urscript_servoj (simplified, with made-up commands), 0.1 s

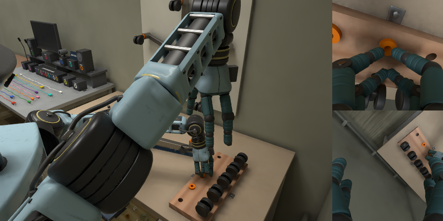R joints 131 -14 -102 27 -52 115 136, 474 35 459, 0 0 -100, 0 100 0, 112, tips 19 -66 131, 19 66 131, -19 66 131, -19 -66 131. L joints 59 45 -59 71 -110 76 77, 604 304 49, 22 -14 -97, 54 84 0, 8, tips 18 12 130, 19 -12 129, -19 -5 130, -19 5 130. Torso joints 681. Base. Camera 304 -368 715, 18 87 -46, 98 -20 -1
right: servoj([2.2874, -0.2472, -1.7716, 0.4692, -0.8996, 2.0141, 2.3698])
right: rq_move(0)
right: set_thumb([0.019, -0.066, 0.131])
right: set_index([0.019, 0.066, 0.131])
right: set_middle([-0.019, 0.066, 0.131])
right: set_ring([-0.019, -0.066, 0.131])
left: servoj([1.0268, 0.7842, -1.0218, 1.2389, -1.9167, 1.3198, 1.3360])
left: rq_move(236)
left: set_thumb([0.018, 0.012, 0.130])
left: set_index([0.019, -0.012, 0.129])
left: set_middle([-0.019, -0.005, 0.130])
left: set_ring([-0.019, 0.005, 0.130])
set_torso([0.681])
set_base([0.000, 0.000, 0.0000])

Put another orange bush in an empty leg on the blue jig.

right: servoj([2.2886, -0.2451, -1.7710, 0.4729, -0.8990, 2.0135, 2.3716])
left: servoj([1.0357, 0.7919, -1.0173, 1.2535, -1.9130, 1.3344, 1.3422])
left: rq_move(255)
left: set_thumb([0.018, 0.003, 0.126])
left: set_index([0.019, 0.001, 0.123])
left: set_middle([-0.019, 0.011, 0.121])
left: set_ring([-0.019, -0.012, 0.121])
